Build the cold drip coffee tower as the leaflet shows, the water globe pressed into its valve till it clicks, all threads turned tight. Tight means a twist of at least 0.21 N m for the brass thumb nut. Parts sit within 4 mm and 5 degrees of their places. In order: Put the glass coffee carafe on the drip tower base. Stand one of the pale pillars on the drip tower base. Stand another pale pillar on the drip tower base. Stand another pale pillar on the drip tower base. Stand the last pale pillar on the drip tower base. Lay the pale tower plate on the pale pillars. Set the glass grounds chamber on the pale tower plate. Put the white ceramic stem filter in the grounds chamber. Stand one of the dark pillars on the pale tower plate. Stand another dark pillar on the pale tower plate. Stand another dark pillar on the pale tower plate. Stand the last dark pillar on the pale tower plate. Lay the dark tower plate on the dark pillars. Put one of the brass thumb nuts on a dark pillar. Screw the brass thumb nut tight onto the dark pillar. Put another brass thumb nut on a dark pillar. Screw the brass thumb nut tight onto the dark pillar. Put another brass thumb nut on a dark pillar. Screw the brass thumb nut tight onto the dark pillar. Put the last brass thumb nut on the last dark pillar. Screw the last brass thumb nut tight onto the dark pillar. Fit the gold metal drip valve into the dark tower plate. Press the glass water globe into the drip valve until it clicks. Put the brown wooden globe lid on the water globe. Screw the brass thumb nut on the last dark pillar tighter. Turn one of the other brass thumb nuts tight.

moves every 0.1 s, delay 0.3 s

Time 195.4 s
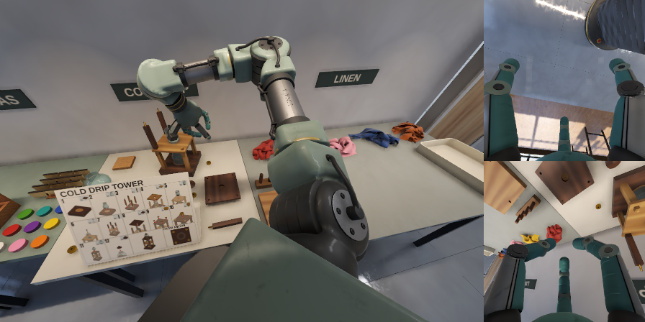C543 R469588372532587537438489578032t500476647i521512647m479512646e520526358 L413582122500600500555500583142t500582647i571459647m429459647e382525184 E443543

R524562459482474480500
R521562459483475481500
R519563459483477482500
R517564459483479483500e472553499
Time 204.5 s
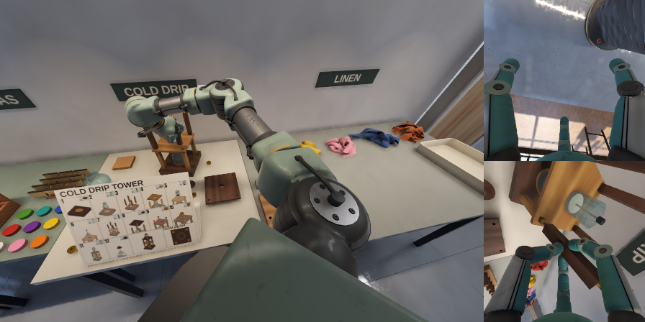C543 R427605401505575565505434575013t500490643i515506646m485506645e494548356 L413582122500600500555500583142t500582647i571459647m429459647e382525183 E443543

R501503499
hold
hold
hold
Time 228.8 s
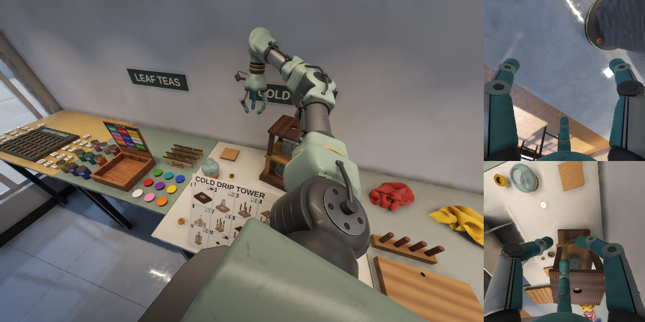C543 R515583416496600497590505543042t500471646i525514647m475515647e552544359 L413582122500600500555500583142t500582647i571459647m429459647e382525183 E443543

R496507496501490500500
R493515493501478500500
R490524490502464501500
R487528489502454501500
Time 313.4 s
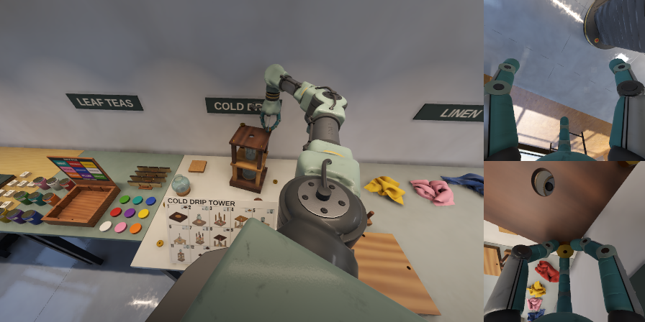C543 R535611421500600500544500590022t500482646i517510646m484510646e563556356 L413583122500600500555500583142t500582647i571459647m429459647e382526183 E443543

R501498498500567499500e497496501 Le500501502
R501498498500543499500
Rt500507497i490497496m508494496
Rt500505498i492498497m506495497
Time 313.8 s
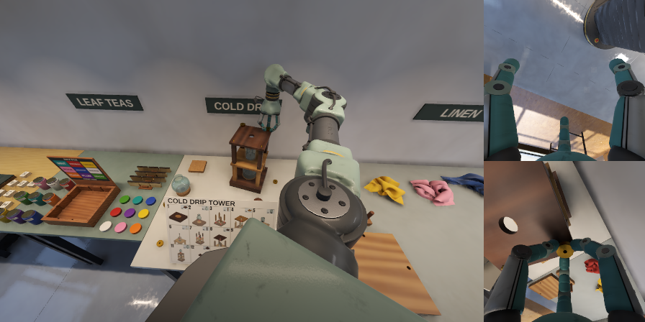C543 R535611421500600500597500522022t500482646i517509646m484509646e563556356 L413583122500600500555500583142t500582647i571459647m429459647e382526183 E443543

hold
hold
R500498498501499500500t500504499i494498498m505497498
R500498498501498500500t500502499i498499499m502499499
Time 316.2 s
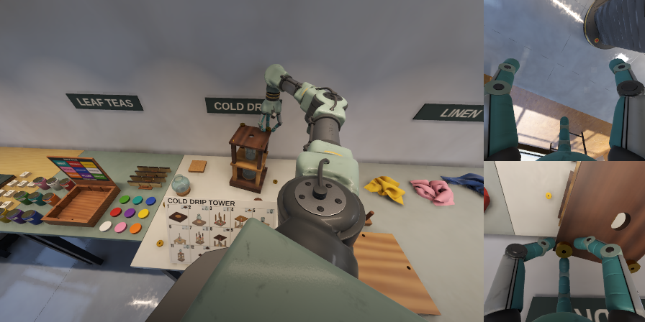C543 R535611421499600500409499542035t500475647i522513646m478512647e564557356 L413583122500600500555500583142t500582647i571459647m429459647e382526183 E443543

R501499498500420500500
R501499498500420500500
R500498498500420500500
R500498499501421500500
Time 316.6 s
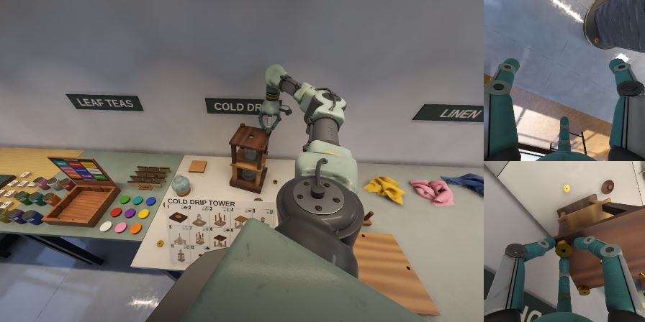C543 R535611421499600500410499456035t500475647i522513646m478512647e563557356 L412583122500600500555500583142t500582647i571459647m429459647e381526183 E443543

R500498499501421500500
R500498498500421500500t500505500i497498500m504498500
R501498498500421500500i496498500
R500498498500425500500t500505500m504498500e498499501 Le501501502
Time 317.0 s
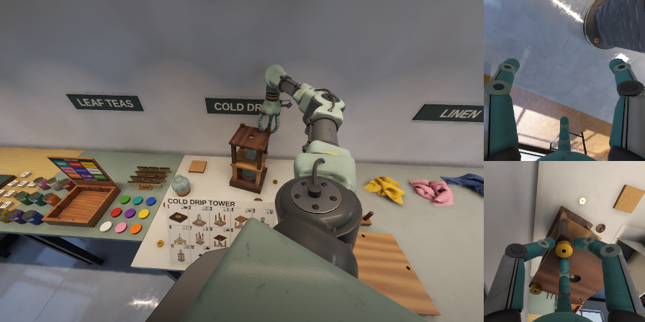C543 R535611421500600499477499403035t500475647i522513646m478512647e563558356 L413583122500600500555500583142t500582647i571459647m429459647e381526183 E443543

R500498498500446500500t500505500i496498500m504497500
R500498498t500501500i496498500m504498500
R501498498t500499500i496497500m505498500
R501498498500502500500t500503498i497497498m504499498
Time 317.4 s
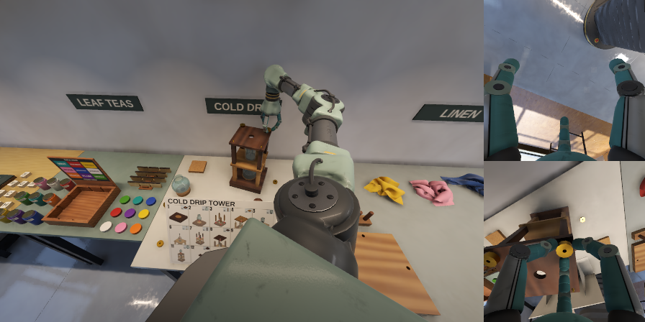C543 R535611421500600499560499420027t500479647i519511646m481511647e563558356 L413583122500600500555500583142t500582647i571459647m429459647e381526183 E443543

R501498499500525500500t500508497i493496496m507497496
R501499499500549500500t500511496i489494494m511494494
R500498499501567500500
R500498498501575500500t500508497
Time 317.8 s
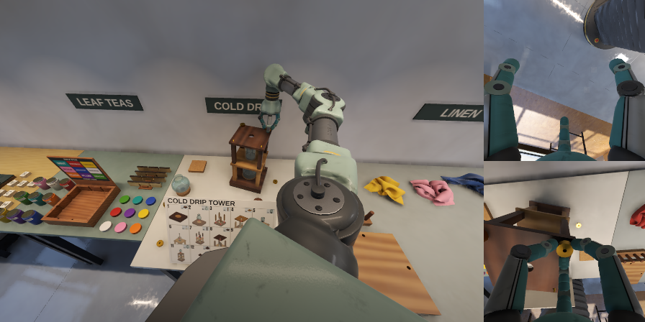C543 R535611421501600499578499437024t500480647i518510647m483509647e563557356 L413582122500600500555500583142t500582647i571459647m429459647e382526183 E443543

R501498498501578500500
R501498498500579500500
R501498498500580500500
R500498498500580500500
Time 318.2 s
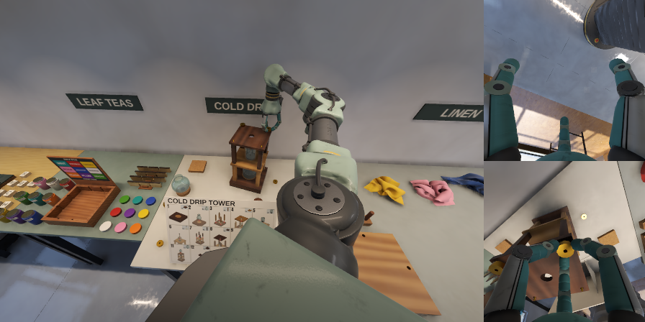C543 R535611421500600499527499404021t500482646i518510646m485509646e563557356 L413583122500600500555500583142t500582647i571459647m429459647e382526183 E443543

R500498498500580500500
R500498498500579500500
R500498498500579500500t500508496i488495494
R500498498500579500500
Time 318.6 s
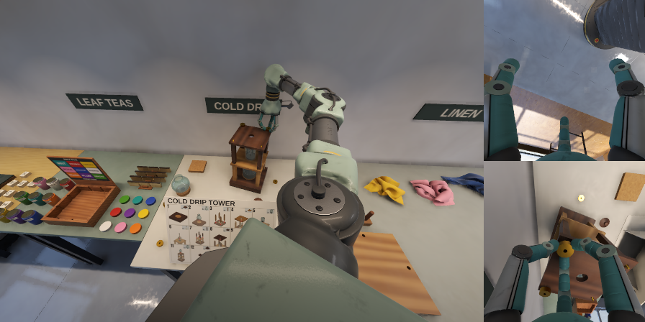C543 R536611421500600500443500418022t500482646i518510646m485509646e563557356 L413583122500600500555500583142t500582647i571459647m429459647e382526183 E443543

R500498498500580500500
R500498498501580500500
R500498498501580500500
R500498498500579500500e499496501 Le500501501
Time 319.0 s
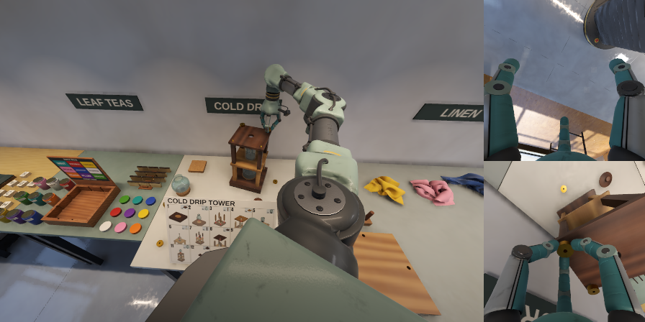C543 R535611421500600500400500492021t500482646i517510646m484509646e563557356 L413583122500600500555500583142t500582647i571459647m429459647e382526183 E443543

R500498498500579500500
R500498498500580500500
R500498498500580500500
R500498498500580500500i489495495m510496495
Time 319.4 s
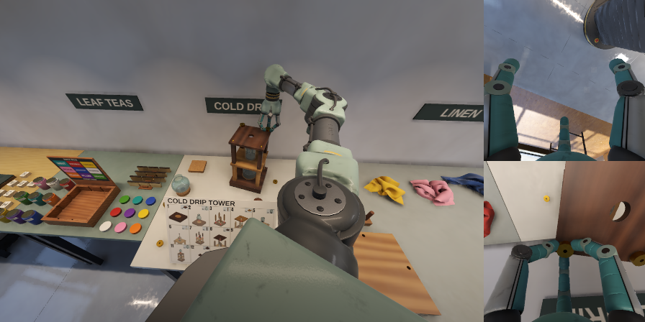C543 R535611421500600500431500572021t500482646i517510646m484508646e564556356 L412583122500600500555500583142t500582647i571459647m429459647e382526183 E443543

R500498498500579500500
R500498499501579500500
R501498499501579500500
R501498499501580500500
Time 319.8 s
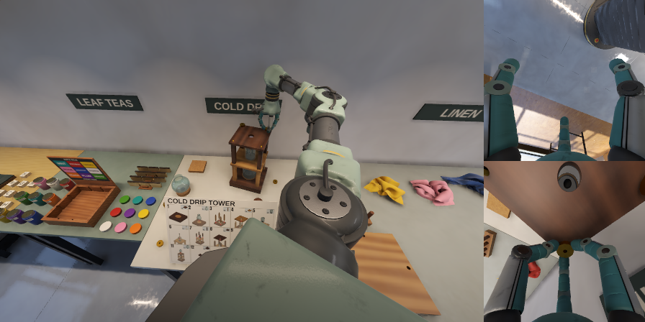C543 R535611421500600500513500599021t500482646i517510646m484509646e563556356 L412583122500600500555500583142t500582647i571459647m429459647e381526183 E443543

R501498498500580500500
R501497498500576500500
R501497498500555500500
R501497498500531500500
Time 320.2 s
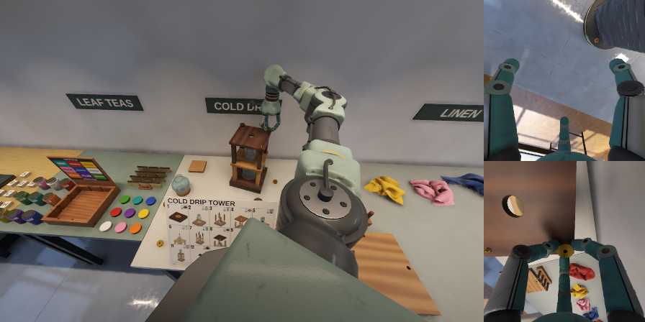C543 R535611421501600500585499553021t500482646i517510646m485509646e563556356 L413583122500600500555500583142t500582647i571459647m429459647e382526183 E443543

Ri488496495
hold
hold
hold
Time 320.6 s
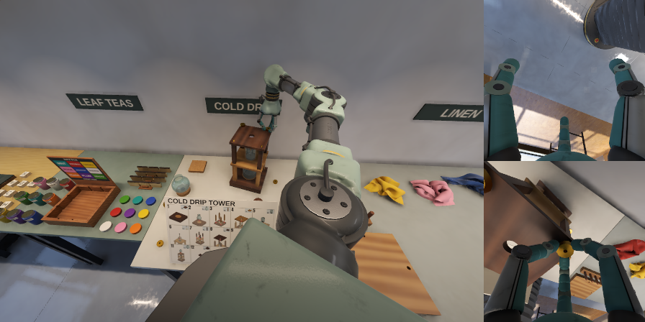C543 R535611421500600499599500489021t500482646i517510646m485509646e563556356 L413583122500600500555500583142t500582647i571459647m429459647e382526183 E443543

R500498498501499500500t500504499i494498498m505497498
R500498498501498500500t500499500i500499500m501500500
R500498498500498500500t500498500i501501500m499501500
R501498498500494500500t500497500i502501500m498502500
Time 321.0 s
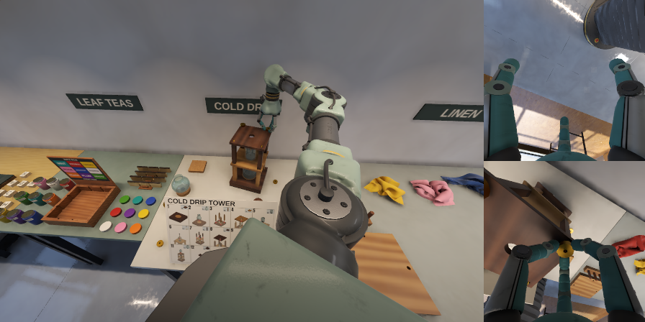C543 R536611421500600499599500485022t500482646i517511646m484509646e563556356 L413583122500600500555500583142t500582647i571459647m429459647e382526183 E443543

R501498499500474500500t500497500i503502500m497502500
R500498499500451500500t500497500i503502500m497502500
R500498498500433500500t500497500i501501500m497502500
R500498498500425500500i501500500m497501500
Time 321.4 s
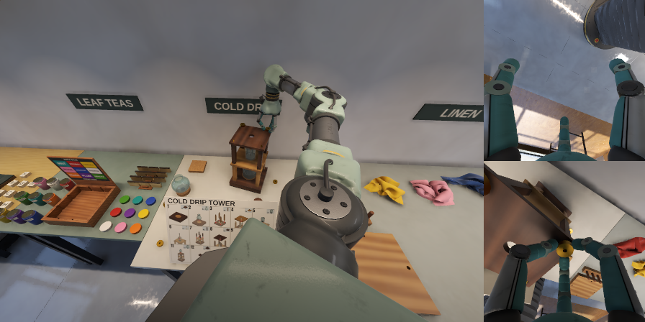C543 R535611421500600500599500490026t500479647i519511646m483510646e563556356 L413583122500600500555500583142t500582647i571459647m429459647e382526183 E443543

R500498498500422500500t500498500m498501500
R500498498500421500500
R500498498500421500500e499498501 Le500501502
R500498498500421500500m499500500
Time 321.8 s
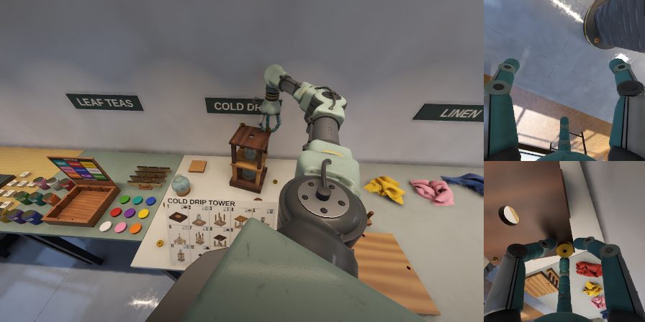C543 R535611421500600500582500557033t500476647i521513647m479512647e563556356 L413583122500600500555500583142t500582647i571459647m429459647e382526183 E443543

R501498499500421500500
R501498498500420500500
R501498498500420500500
R500498498500420500500
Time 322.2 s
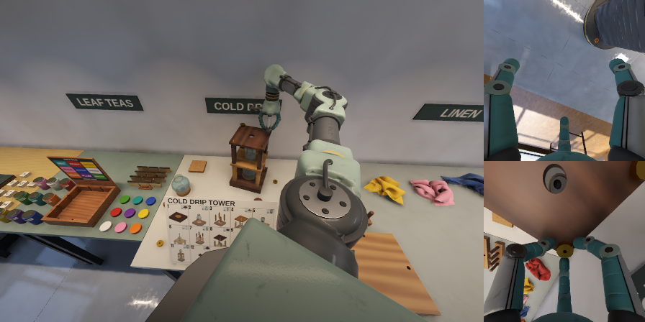C543 R535611421500600500508500600034t500475647i522512647m478512647e563556356 L413583122500600500555500583142t500582647i571459647m429459647e382526183 E443543

R500498499500421500500
R500499499500421500500
R500499499500421500500
R500499498500421500500
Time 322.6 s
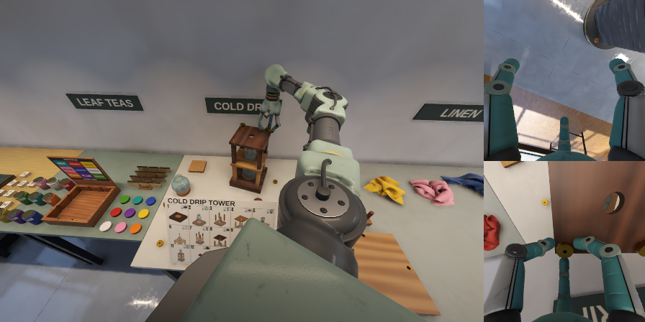C543 R536611421500600500427500569034t500475647i522512647m478512647e564556356 L413583122500600500555500583142t500582647i571459647m429459647e382526183 E443543

R500498498500421500500
R501498498500420500500
R501498498500420500500
R501498498500420500500
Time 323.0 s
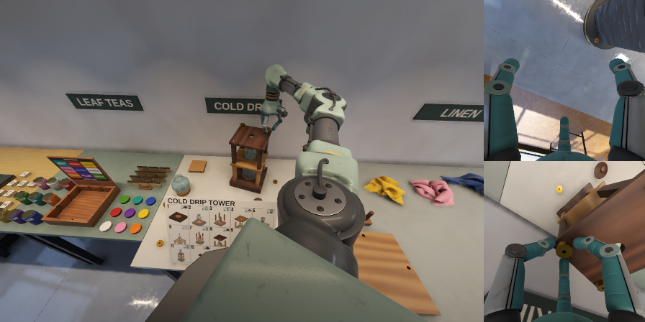C543 R535611421500600500401500488034t500475647i522512647m478512647e563557356 L413583122500600500555500583142t500582647i571459647m429459647e382526183 E443543

R500498498500421500500e498499502
R500498498500421500500
R500498498500421500500
R500498498500421500500t500504500i496498500m504498500
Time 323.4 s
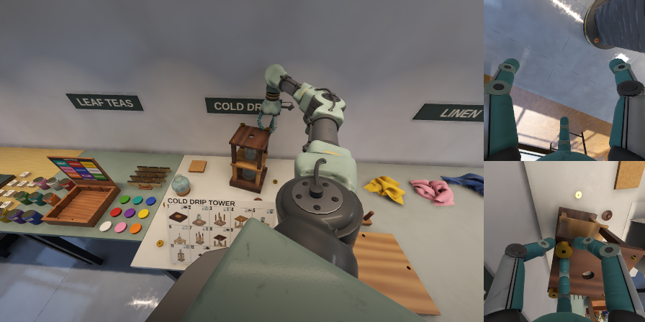C543 R536611421500600499447499415034t500475647i522512647m478512647e563557356 L413583122500600500555500583142t500582647i571459647m429459647e382526183 E443543

R500498498500421500500t500505500
R500498499500425501500t500505500i496498500m504498500
R500498499500446501500t500501500i496497500m505498500
R501498499500470500500t500499500i496497500m504498500
